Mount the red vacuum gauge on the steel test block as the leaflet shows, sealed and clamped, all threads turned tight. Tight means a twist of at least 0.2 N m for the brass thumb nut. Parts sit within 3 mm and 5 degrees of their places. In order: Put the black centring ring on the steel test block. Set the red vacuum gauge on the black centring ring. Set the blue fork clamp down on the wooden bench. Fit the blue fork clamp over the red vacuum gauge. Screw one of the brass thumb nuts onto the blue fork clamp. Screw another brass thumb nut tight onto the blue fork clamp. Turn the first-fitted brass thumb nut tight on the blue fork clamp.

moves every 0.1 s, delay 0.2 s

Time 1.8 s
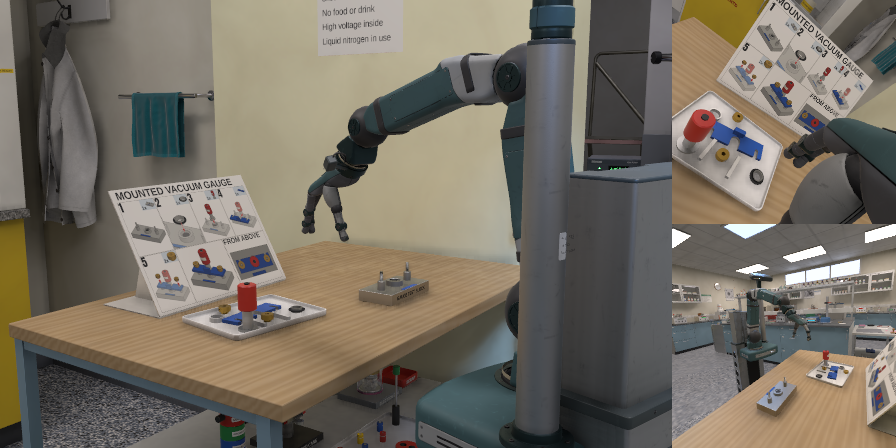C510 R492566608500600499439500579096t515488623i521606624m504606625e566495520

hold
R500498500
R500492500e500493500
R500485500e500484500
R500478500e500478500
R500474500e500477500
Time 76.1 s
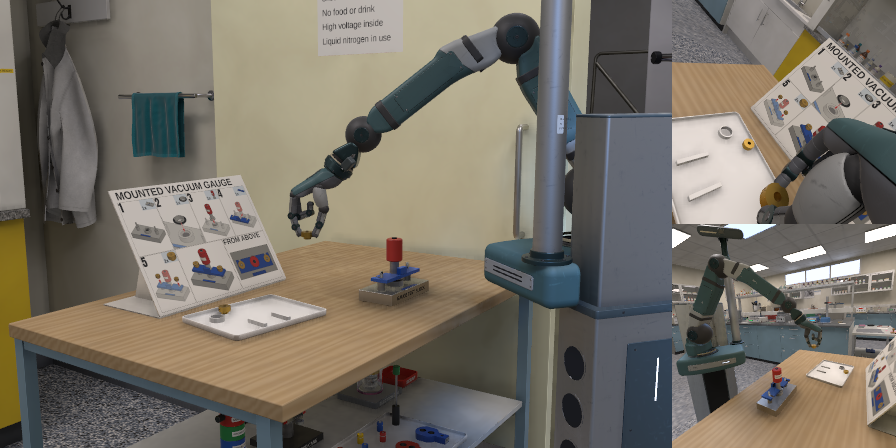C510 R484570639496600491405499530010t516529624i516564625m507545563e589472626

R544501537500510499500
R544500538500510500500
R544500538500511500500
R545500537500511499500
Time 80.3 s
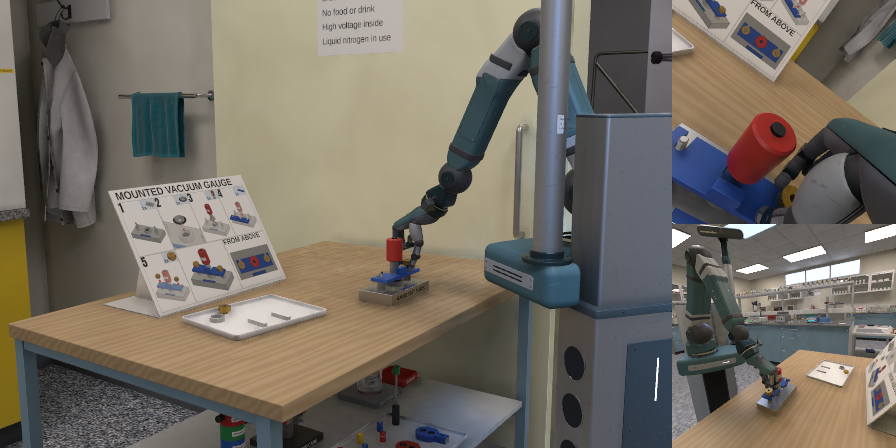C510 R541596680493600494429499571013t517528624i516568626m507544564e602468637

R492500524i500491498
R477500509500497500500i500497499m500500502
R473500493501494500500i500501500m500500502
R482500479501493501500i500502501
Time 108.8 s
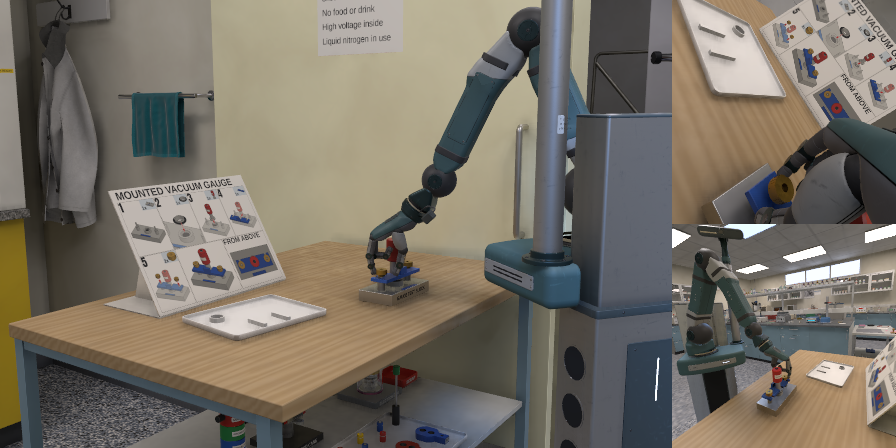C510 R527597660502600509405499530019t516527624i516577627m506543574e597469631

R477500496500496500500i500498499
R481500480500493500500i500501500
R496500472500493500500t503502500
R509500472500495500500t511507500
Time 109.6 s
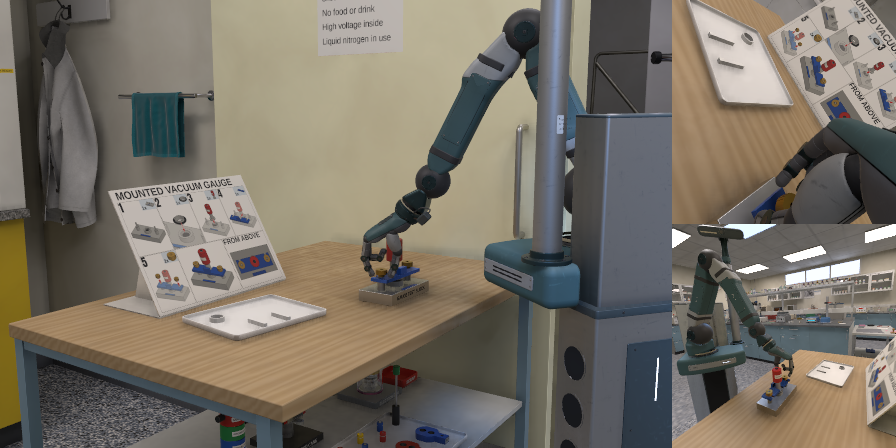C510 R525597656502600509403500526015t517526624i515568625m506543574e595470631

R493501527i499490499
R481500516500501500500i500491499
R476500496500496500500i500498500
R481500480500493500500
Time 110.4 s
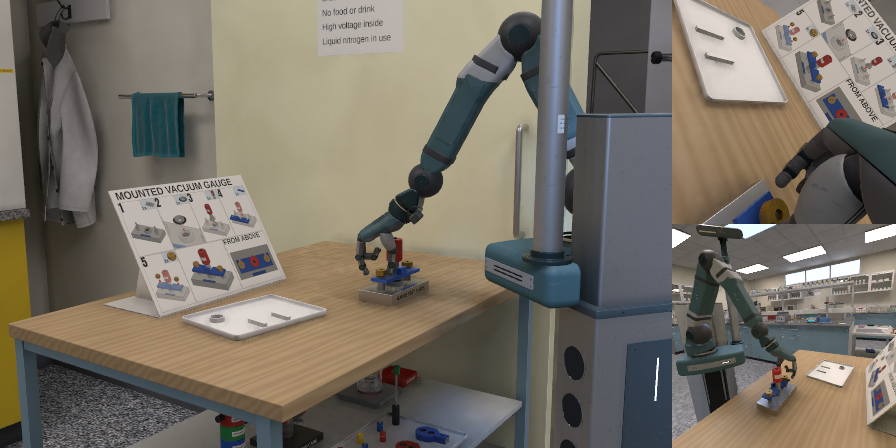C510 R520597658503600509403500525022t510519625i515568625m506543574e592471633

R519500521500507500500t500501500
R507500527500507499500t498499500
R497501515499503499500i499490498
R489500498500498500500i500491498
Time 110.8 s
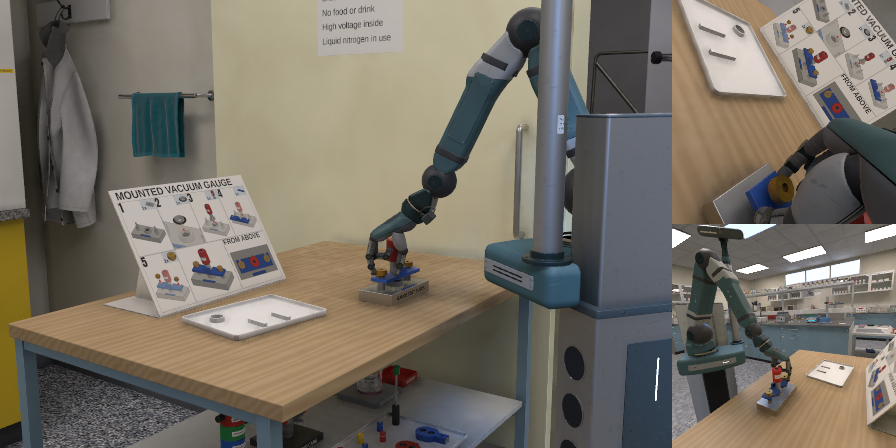C510 R527597660502600509405499530019t517526624i515577626m506543574e596469631

R489500492500497500500i500497499
R495500495i500498500
R500500499500499500500i500500501
Ri500501500
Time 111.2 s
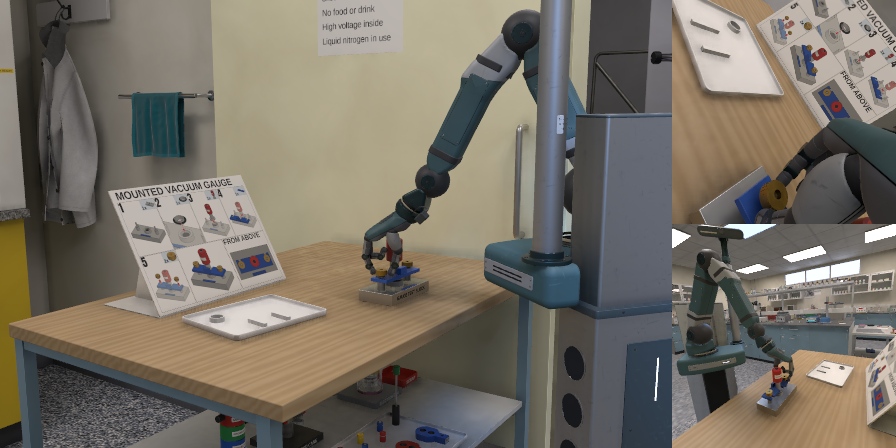C510 R524597661503600509404500529015t516526624i515567625m506543574e594470633

Ri500501500
R499500502500501500500
R496499511500502500500
R491499517500503500500
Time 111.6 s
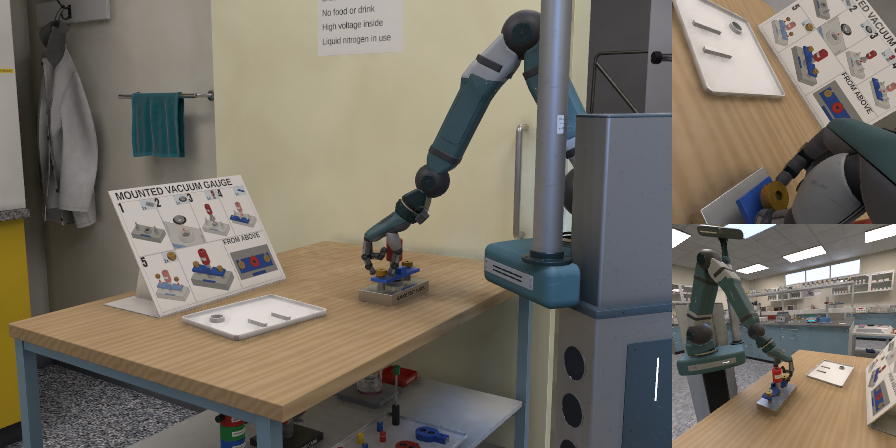C510 R524597661503600509404500529015t516526624i515568625m506543574e594470633

R486500504500500500500
R485500485500495500500t500503500
R495500473500493500500
R508499473500495501500t509511500
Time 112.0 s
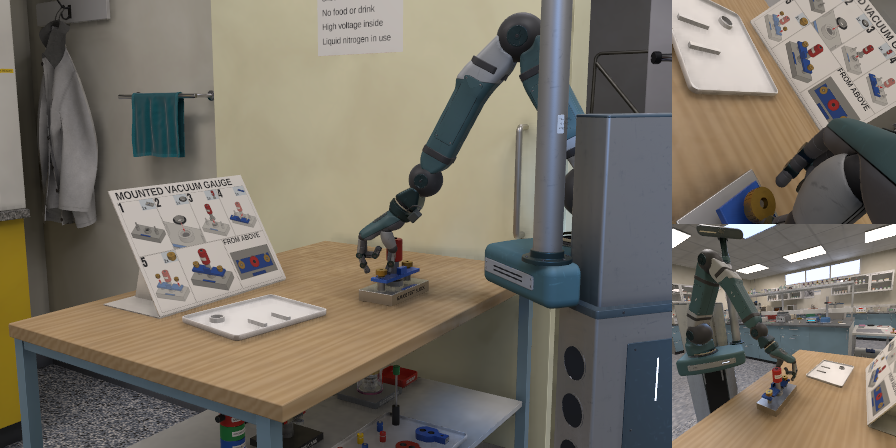C510 R520597663503600508404500529022t509518624i515568625m506543574e592471634

R519500487500500501500t509515499
R525500504500504500500t503506499
R518500520500507500500t500500499
R506500528500508499500t499497500
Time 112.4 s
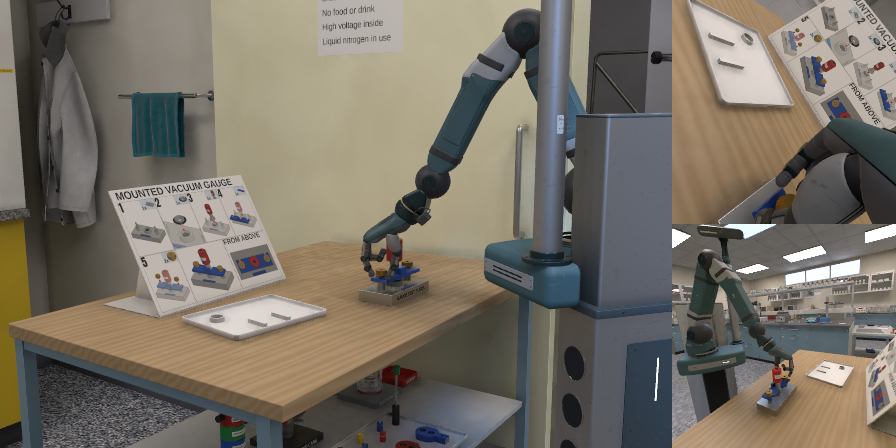C510 R524597656502600509403500525013t516527624i515568625m506543574e594470631

R493501527i499491499
R481500516500501500500t499499501i500491499
R476500496500496500500i500497500
R481500480500493500500t499500500i500500501
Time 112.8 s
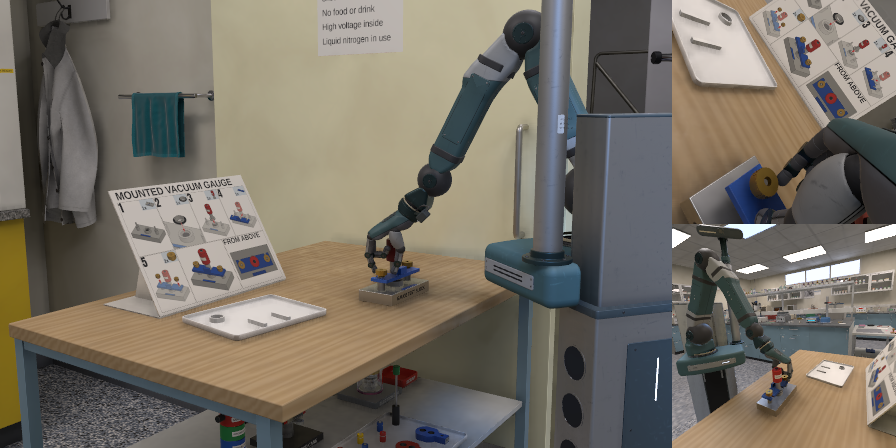C510 R525597665503600508405500533016t516526624i515569625m506543574e595470633

R495500472500493500500i500501500
R508500473500495501500t511510500
R519500487500500501500t511514499
R526500504500504500500t504505499
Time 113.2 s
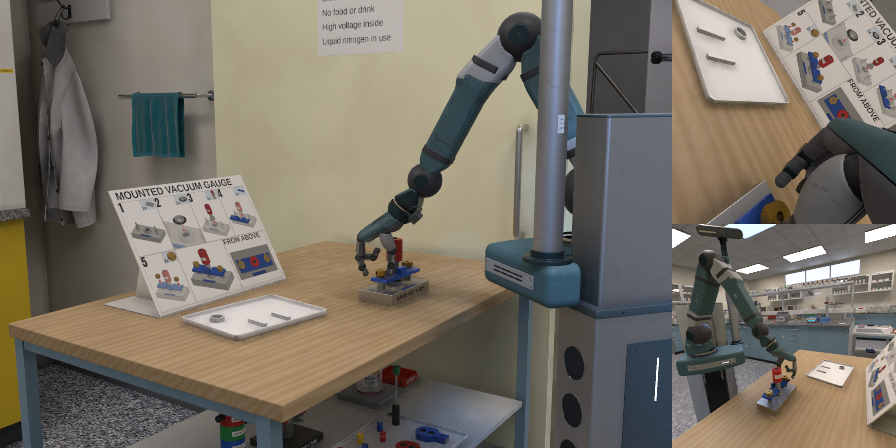C510 R520597658503600509403501525022t511518625i515568626m506543574e592471632

R519500521500507500500t499500500
R505500529500507500500
R492501527500505499500i499491499
R481500516t499499500i499491499
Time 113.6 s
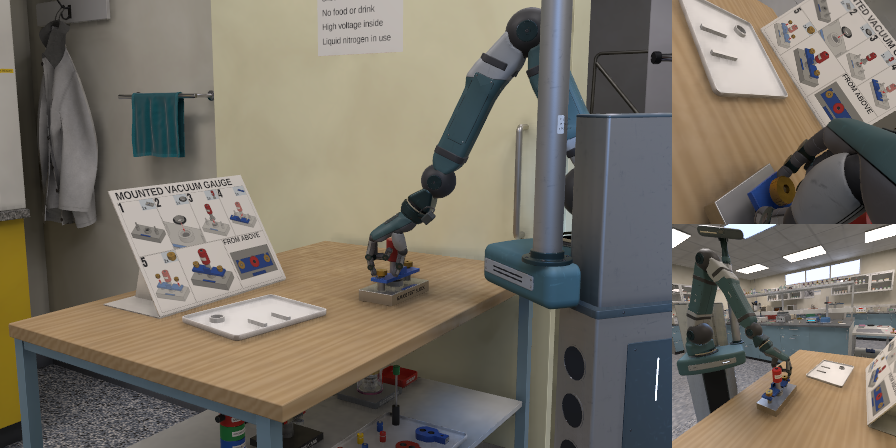C510 R526597660502600509405499530018t516527624i516576626m506543574e596469631

R477500496500497500500i500498500
R481500480500493500500
R496500472500493500500i500501500
R508499473500495501500t512509500
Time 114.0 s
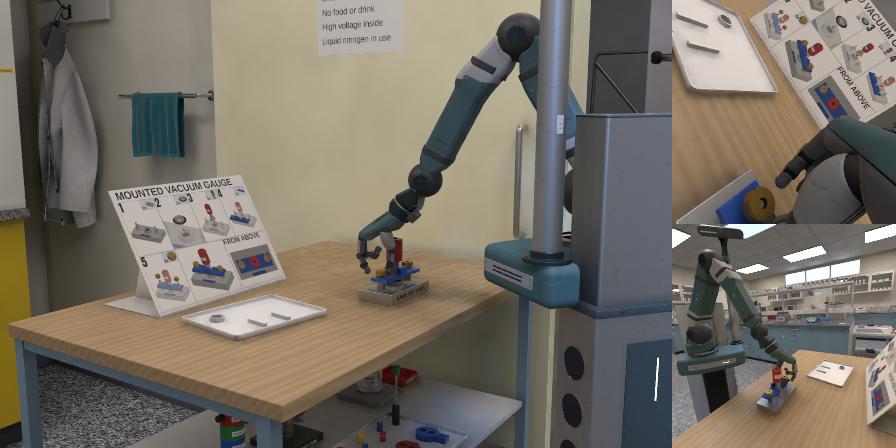C510 R520597663503600508405500530020t508520624i515567625m506543574e592471634

R519499486500499501500t511513499
R525500504500504500500t504505499
R519500521500507500500t499501500
R505501529500508500500
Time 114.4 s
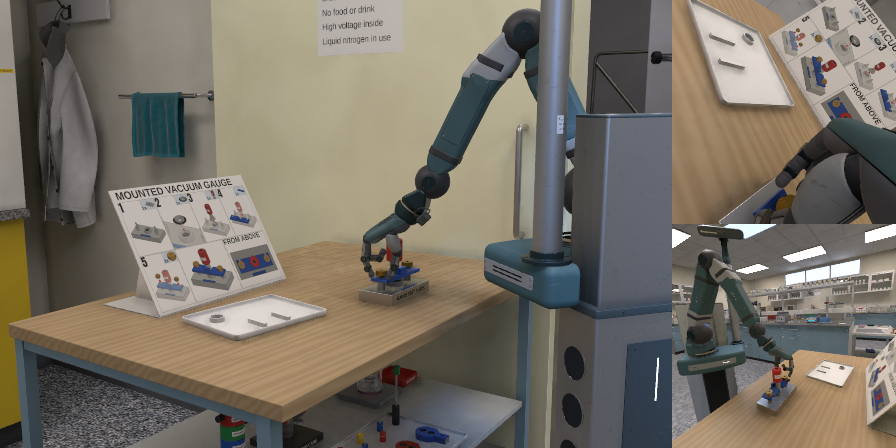C510 R524597656502600509403500525014t517526624i515568625m506543574e594470631

R493502527t498499501i499491499
R482500516500501499500t499499500i500491499
R477500496500496499500i500498500
R481500480500493500500
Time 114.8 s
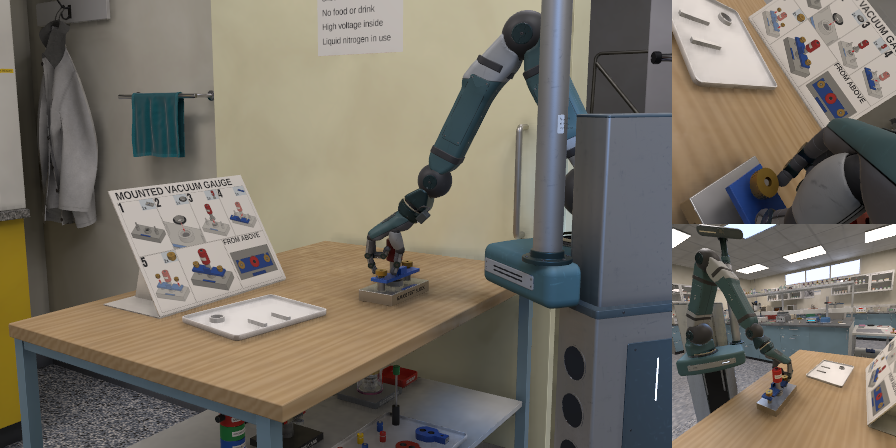C510 R525597665503600508405500533015t515526625i515569625m506543574e595470634

R495499472500493501500i500501500
R508499472500495501500t511509500i500501500
R519500487500500501500t511513499
R525500504500504500500t504505500
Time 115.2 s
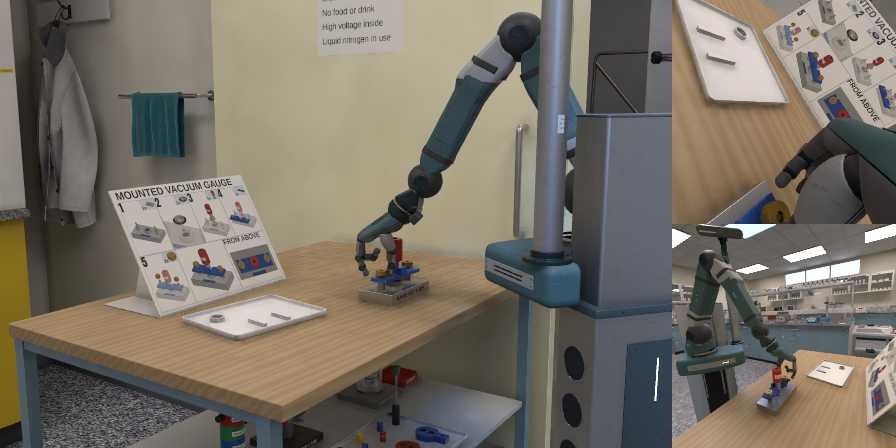C510 R520597658502600509403500525022t511518625i515568625m506543574e592471632

R519500521500507500500t500501500
R506500528500507499500t498499500
R492502527500505499500i499491499
R481500516i500491498
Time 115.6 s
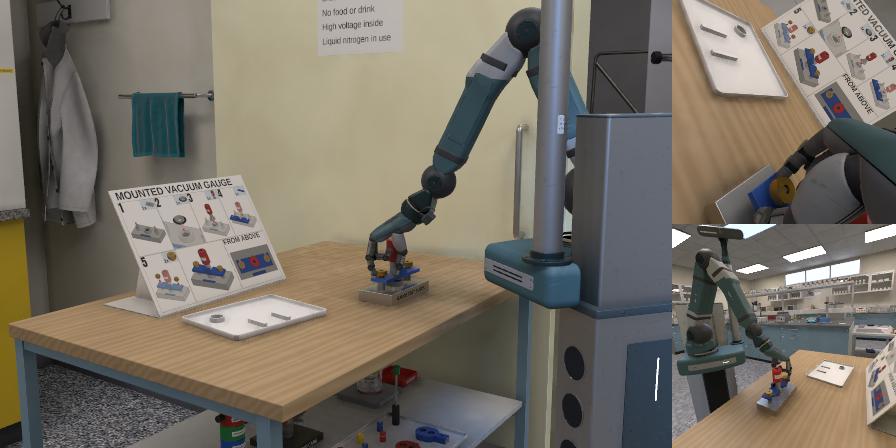C510 R526597660502600509405499530018t517527624i516577627m506543574e596469631

R477500496500497500500t499499500i500497499
R481500480500493500500i499500500
R495500472500493500500i500501501
R508500473500495501500t511510500
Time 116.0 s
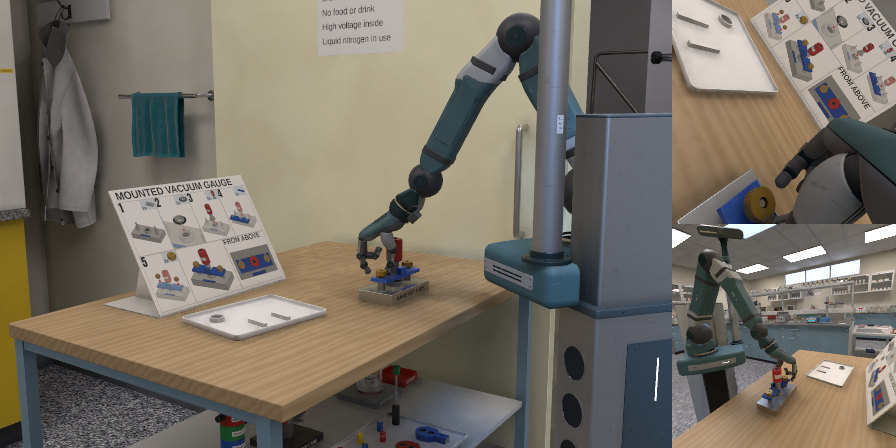C510 R520598663503600508405501530020t508520624i515567625m506543574e592471634

R519500487500499501500t510514499
R525500504500504500500t503505500
R519499521500507500500t499500500
R506500528500508500500
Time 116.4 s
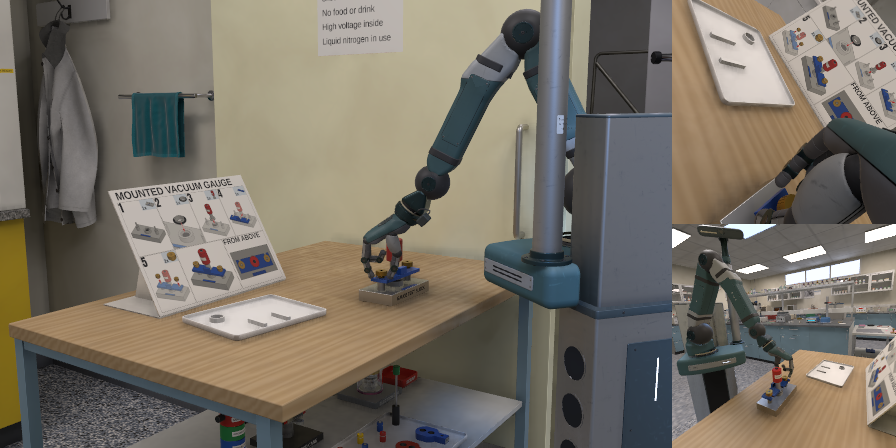C510 R524598656502600509403500525014t517527624i515568626m506543574e594470631

R493501527i499491498
R481500516500501499500i500491498
R476500496500496499500i500498499
R481501480500493500500
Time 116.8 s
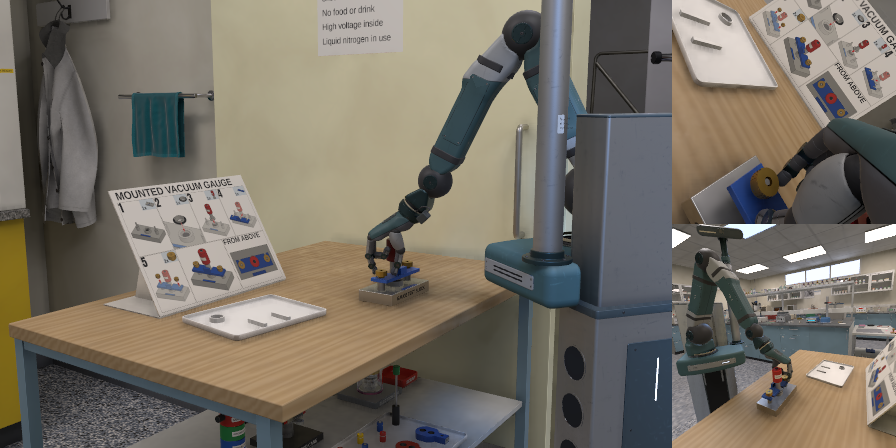C510 R525597665503600508405500533015t515526624i515568625m506543574e595470634

R496500472500493501500i499501501
R508499473500495501500t512509500
R518499487500500501500t512513499
R525500504500504500500t504505500
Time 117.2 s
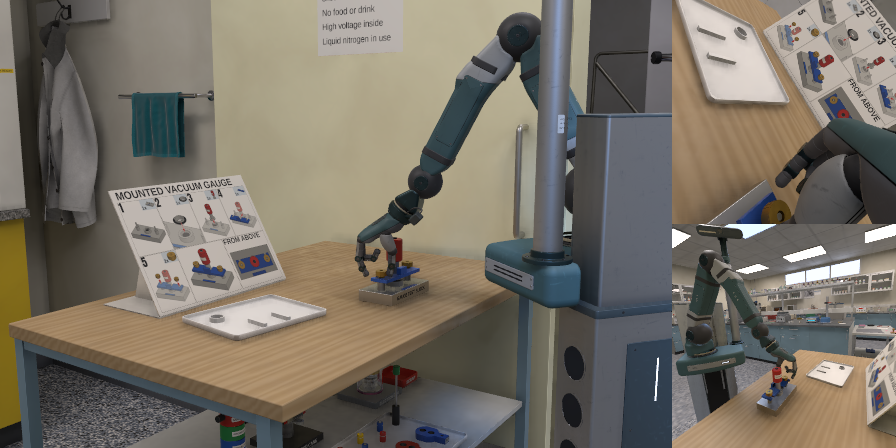C510 R520598658503600509403500525022t511519625i515568625m506543574e591471633

R519500521500507500500t499500500
R507500527500507499500i500499499
R497501516500503499500i499492498
R490500499500498500500i500491498
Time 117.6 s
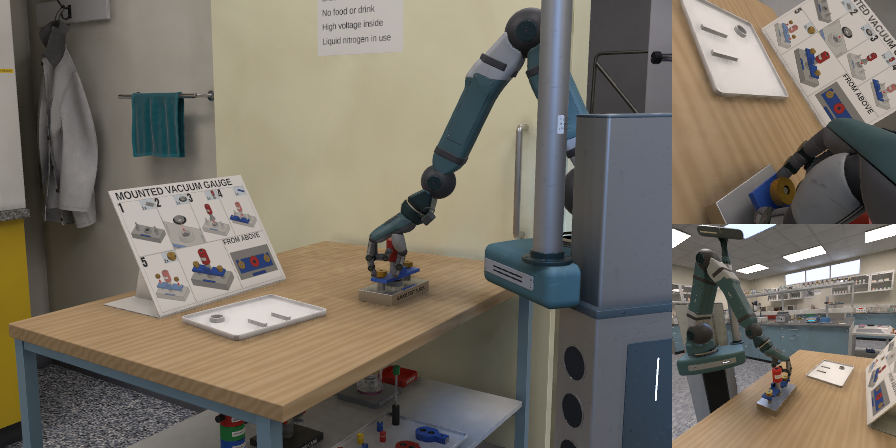C510 R526597659502600509404499529018t516526624i516576627m506543574e596469631

R489500491500497500500i500494499
hold
Ri500500501
Ri500502500
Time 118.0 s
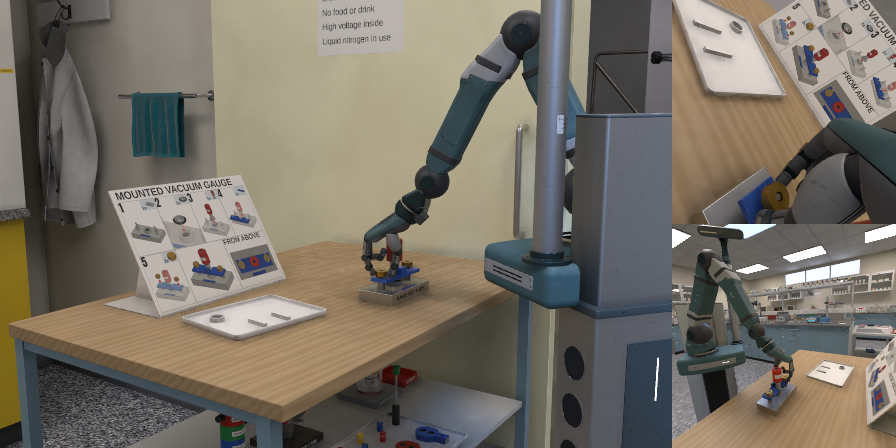C510 R523598660503600508404500529014t516526624i515566625m506543574e594470633

R499498499t499497500i500505500
R499490499t500497500i500504500
R500483500t500498500
R501486500
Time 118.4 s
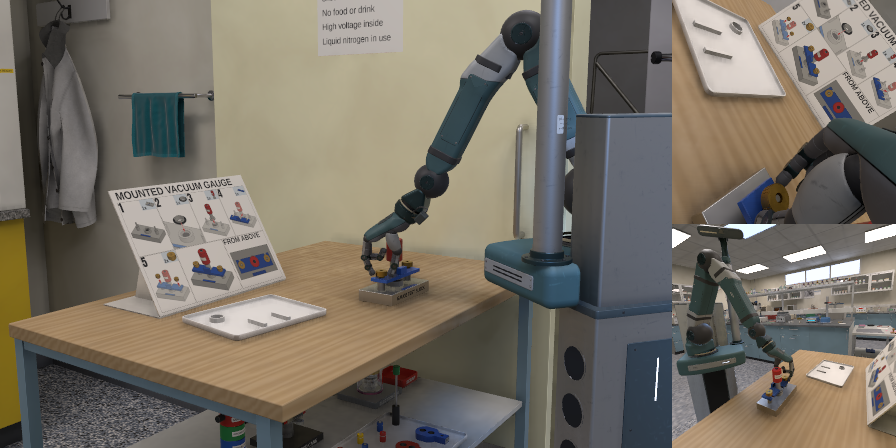C510 R523597660503600508404500529017t515524624i515569625m506543574e594470633

hold
hold
R500500500
hold
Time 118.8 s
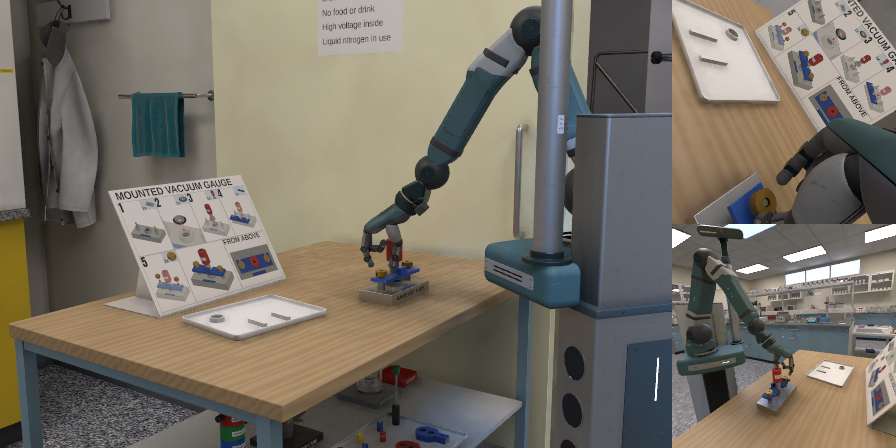C510 R523593660503600508404500529019t515523624i515571625m506543574e598468631

Rt500496501i500505501m499500504
Rt500486502i502514502m499505522
Rt500474501i504526501m498527543
Rt500471498i506525499m499551544
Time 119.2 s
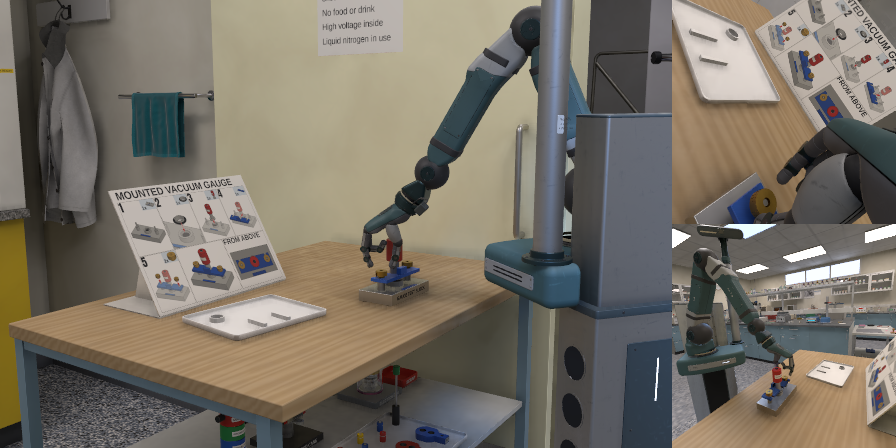C510 R523593660503600508404500529023t515521625i515574626m506543577e598468631

Rt500479497i506518498m500552527
Rt500489497i505510497m503537508
Rm502519500
hold
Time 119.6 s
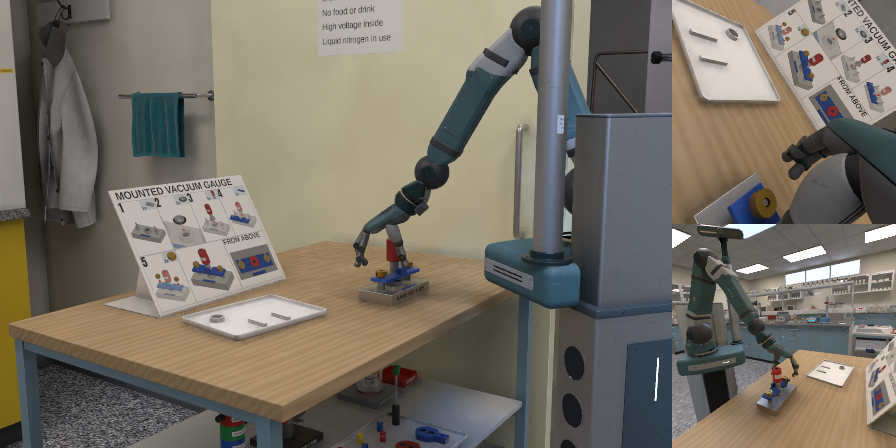C510 R523593660503600508404500529092t515491624i522602626m505594626e598468631

hold
hold
hold
R500499500503496500500t500513501i500494500m500492500
R500499500506492499500t500517501i500490500m500488500
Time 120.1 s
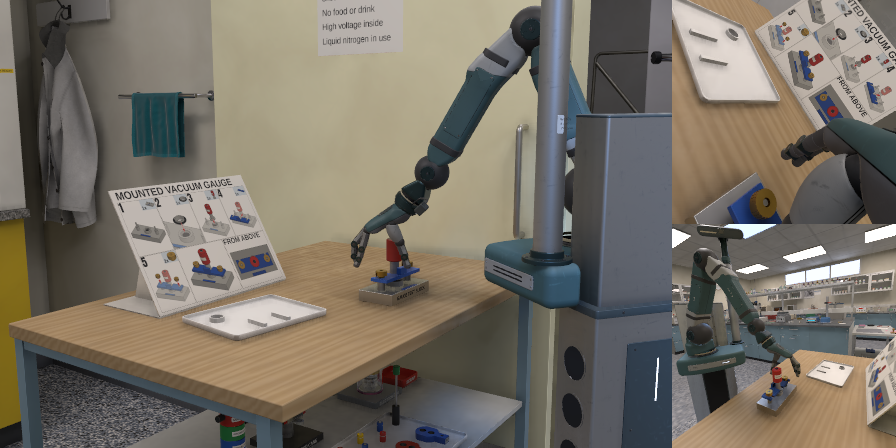C510 R523593660503600508404500529096t515488623i523602625m506606625e598468631

R500499499508489499500t500515501i500490500m500488500
R500499499509488499500t500513500i500491499m500488500
R500499499510487499500t500514500i500489500m500488500
R501499499510487499500t500513500i500489500m500488500
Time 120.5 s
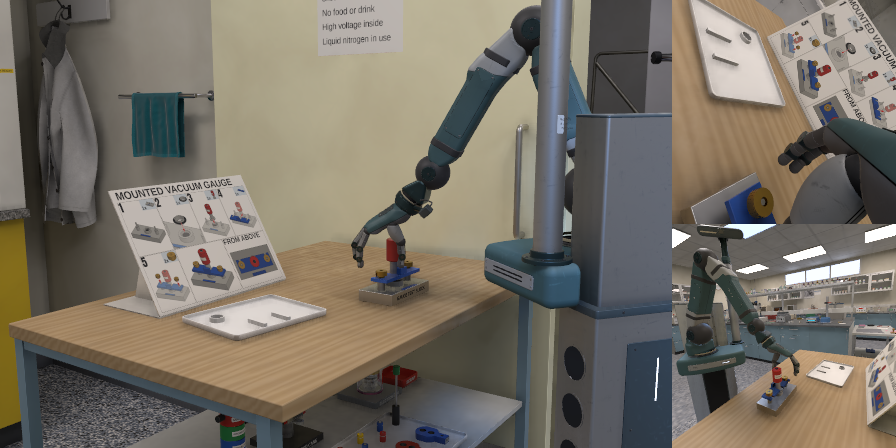C510 R523592660502598517401499517074t515504624i523592626m506594625e598468630

R501500499508490499500t500512500i500488500m500488500
R501500499506493499500t500503500i500488500m500488500
R500500499503496500500t500501500i500495500m500495500
Rt500502500i500496500m500495500
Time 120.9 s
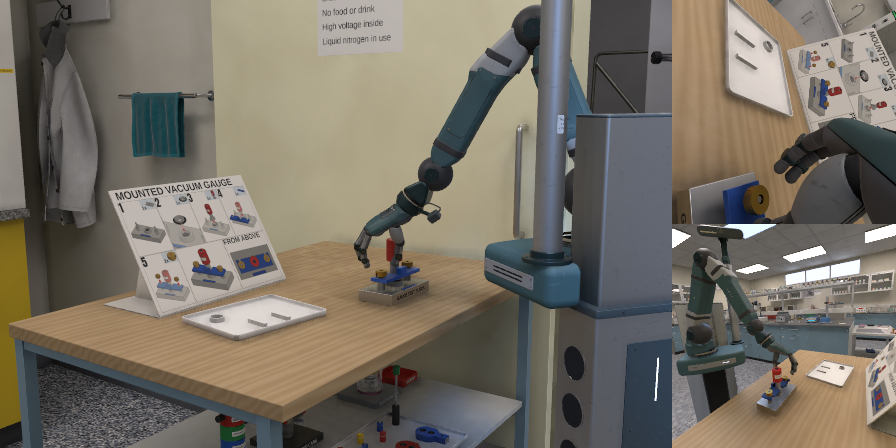C510 R523592660500596530400500501044t515520624i523578626m506579625e599468630

R500500500m500497500
Rt500501500i500497500m500498500
Rt501508499i500495499m500495499
Rt500503500i500498500m500498500
Rt499500500i500501500m500501500
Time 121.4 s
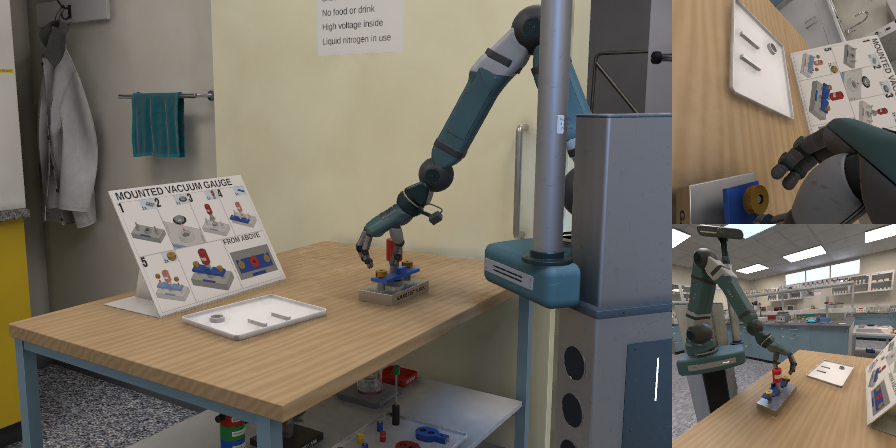C510 R523592660499595531400500499036t515521624i523572626m506572625e599468630

Rt500497500m500502500
Rt500498500
Rt500499500
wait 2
R501506500
R501512499500500499500
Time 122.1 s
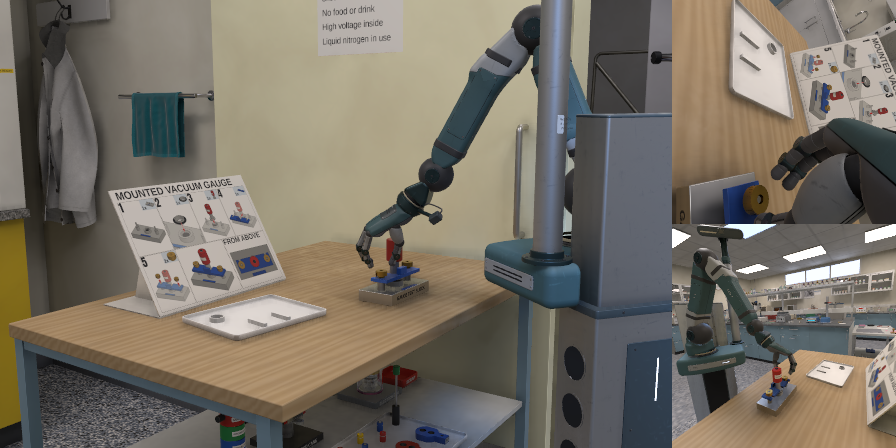C510 R523592660499595531400500499034t515523624i523571625m506571625e599468630

R500514499
R500511500
R500506500
hold
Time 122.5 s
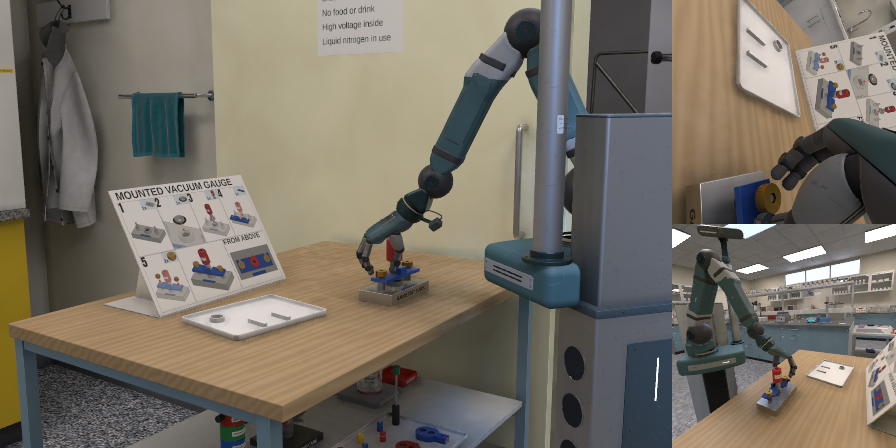C510 R524596660500595531400501498034t515523624i523571625m506571625e595469631

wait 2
R501500500
R501500499t500505500i500495500m500496500
hold
Ri500495500m500496500
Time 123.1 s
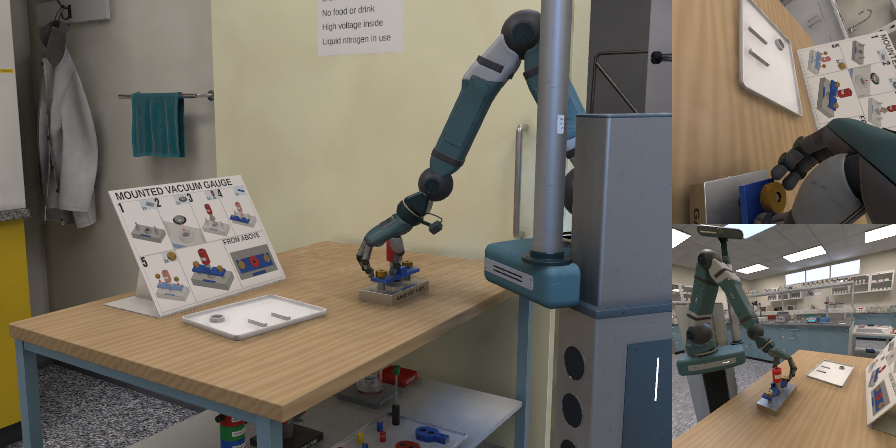C510 R524597660500595531400500498034t515523624i523571625m506571625e594470631

Rt500504500i500495500m500496500
Ri500495500m500496500
Rt500504500i500497500m500496500
Rt500499500i500499500m500501500
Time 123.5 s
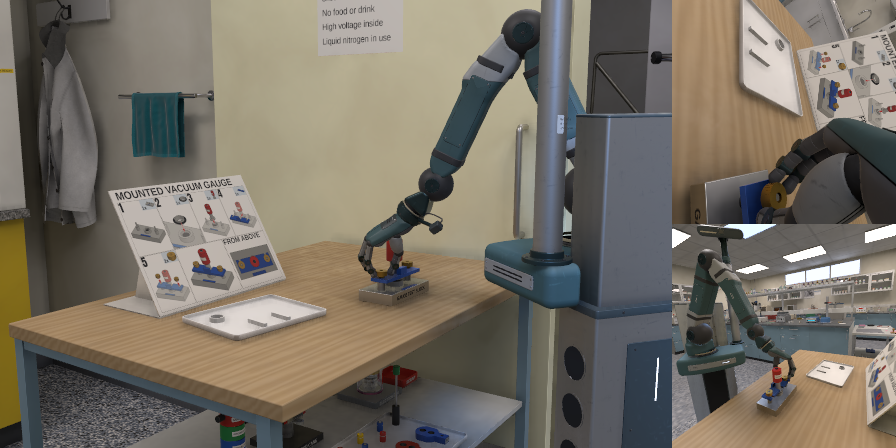C510 R524597660500595531400500498023t515528624i524565626m506566625e594470631

R500500500500500500500t501511497i499494498m500496498
Rt502522492i498488496m500490496
Rt503530488i498484494m499486494
hold
Ri498485495
hold
R500500501498502500500m500487494
R500500502496505500500
R499500502496506500500
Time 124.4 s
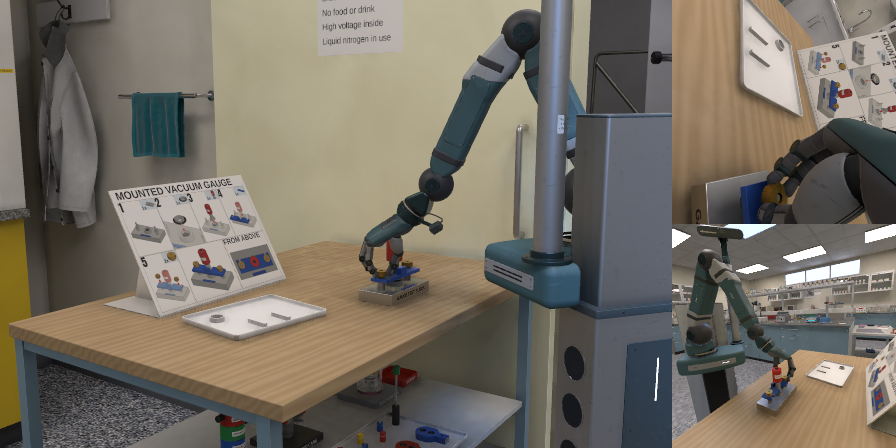C510 R524597660500595531400500499017t516531624i524562625m505564625e594470631

R499499502496506500500
R500499502496506500500
R500500502495506501500
R500500502495506501500
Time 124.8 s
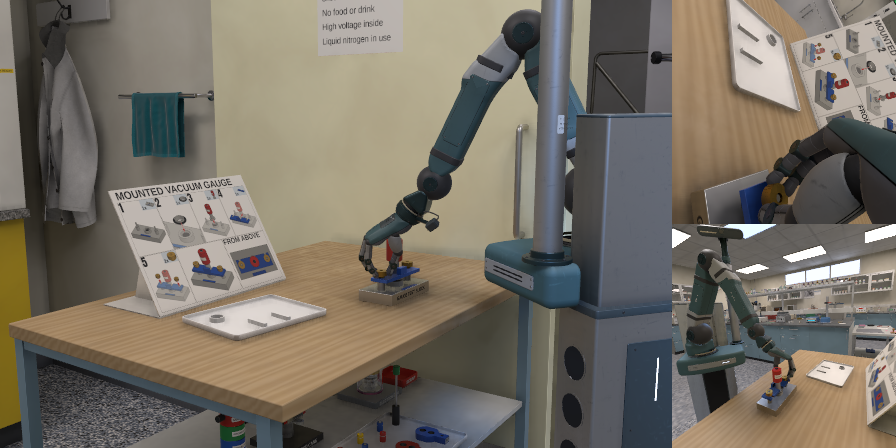C510 R524597660502597525400501507017t515531624i524561625m506564624e594470632

R500499502496506500500
R500500502497504500500
hold
hold
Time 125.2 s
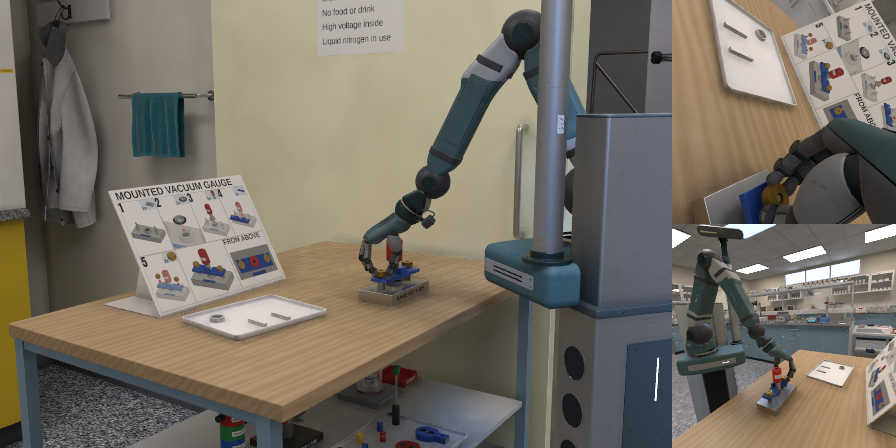C510 R524597660503598519401501514017t514531624i524561625m506564624e594470632

R501499503497505501500
R501499504494510501500
R501499504495508501500t506529488
hold
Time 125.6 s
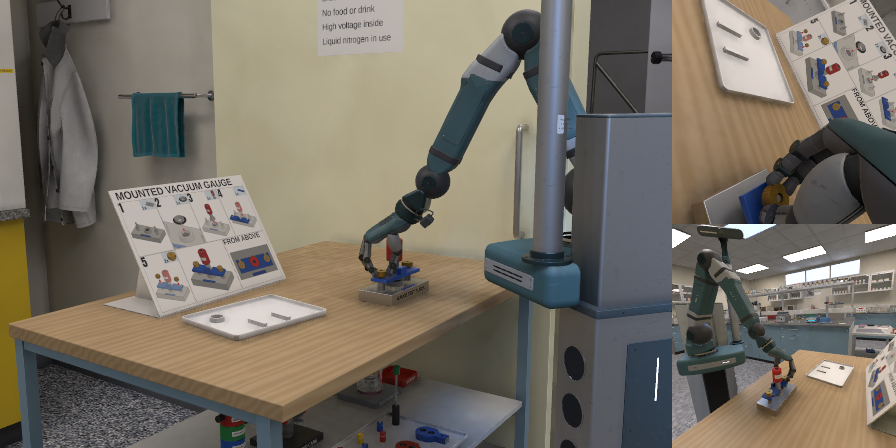C510 R524597660503599515402500519017t514531624i525561625m506564624e594470632

hold
R501500504496506501500
R501500504494510502500
R501499504495508501500
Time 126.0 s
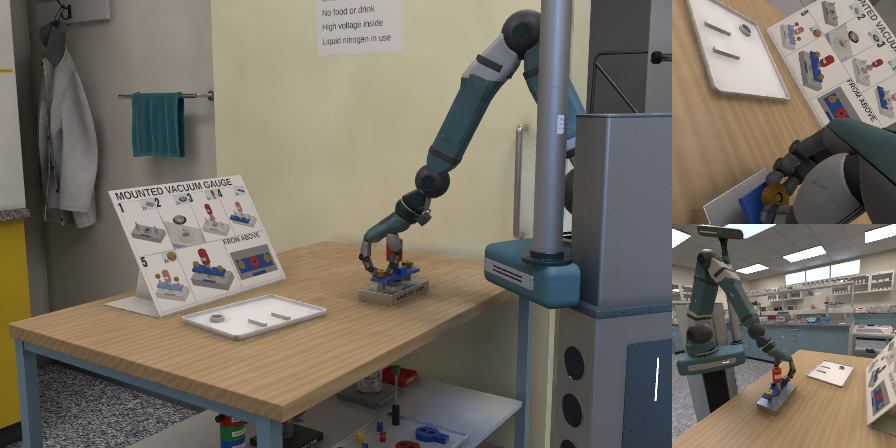C510 R524597660503599512403500524016t513531624i525561625m506564624e594470632

hold
Rt508528488i496485494
hold
R501499503499502501500
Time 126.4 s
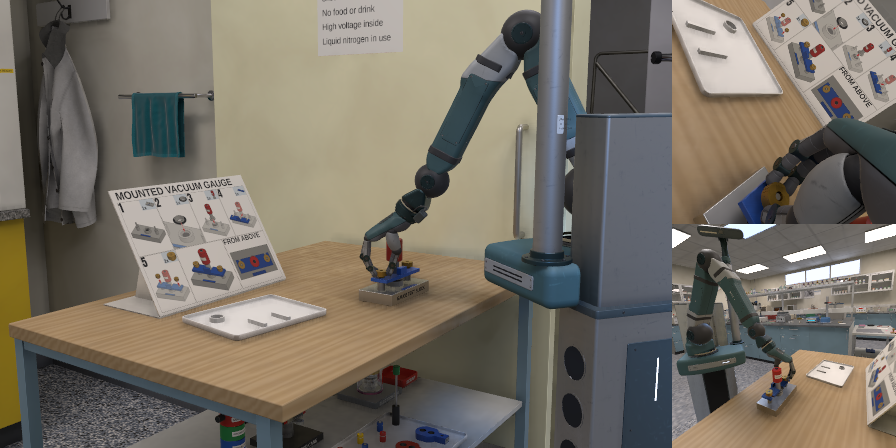C510 R524597660503600506405501532016t513531623i525561625m506564624e594470633

R501499503497506502500
R501500504495509502500
R501500503496507501500
R501499503
Rt509528489m500487495
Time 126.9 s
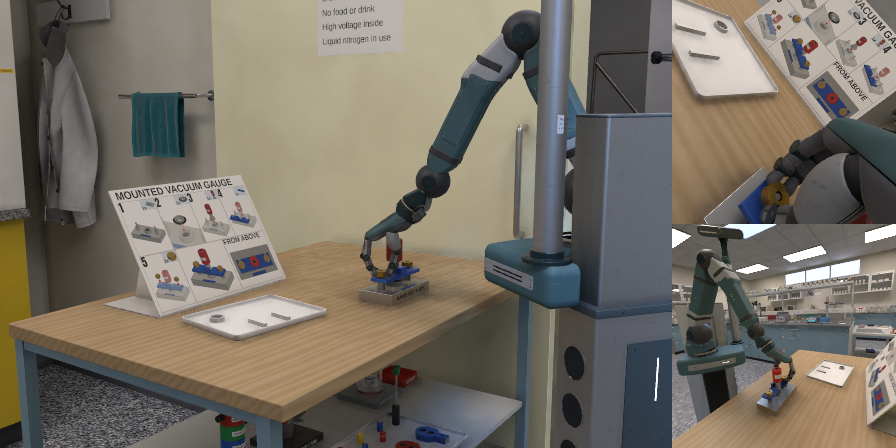C510 R524597660501600502408500538016t513531623i525562625m506563624e594470633

R501499503500501500500
R501500503499502501500
R501500503497506502500
R502500503495509503500t510529488i496484494
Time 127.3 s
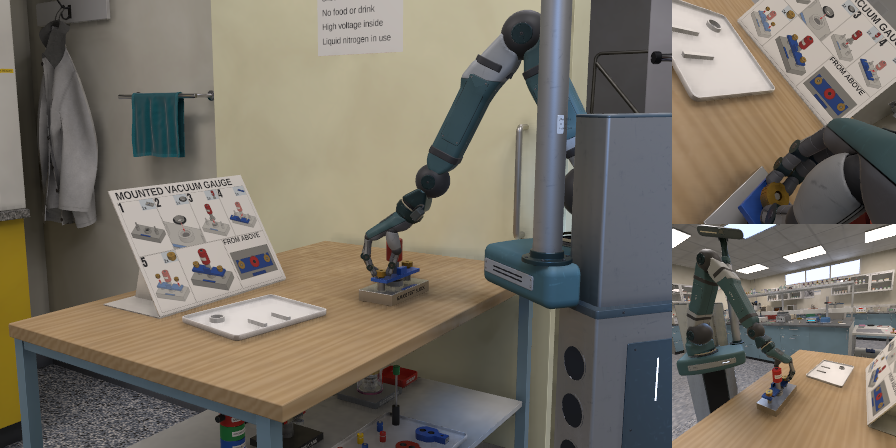C510 R524597660500600500409500541016t513531624i525562625m507563624e594470633

R502500503496507502500
hold
R501500502
R501500502499501500500
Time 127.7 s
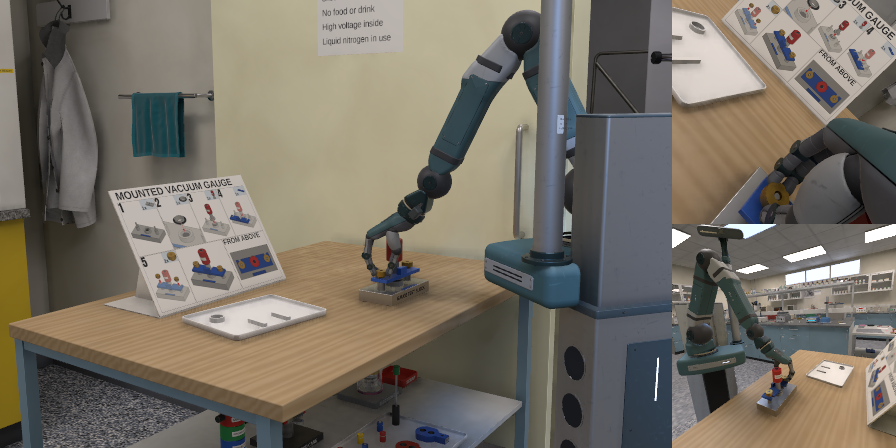C510 R524597660497600495412500548017t514531624i524562625m507563624e594470633

hold
hold
R502501502497505502500
R502501503495509503500
R502501503495508502500
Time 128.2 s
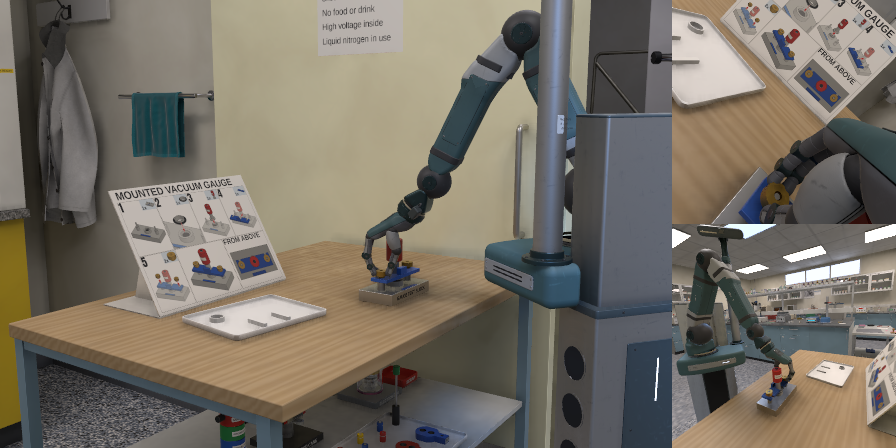C510 R524597660497600495413500549017t514531624i524562625m507563624e594470633

hold
Rt511529487
hold
R502501502500501501500
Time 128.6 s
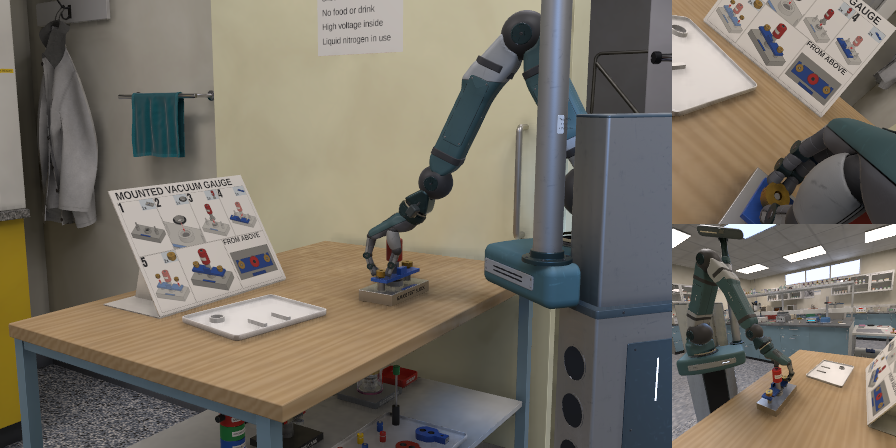C510 R524597661494599490417500556017t514531624i524562625m507563624e594470633

R502501502497505502500
R502501502495509503500
R502501502495508503500
hold
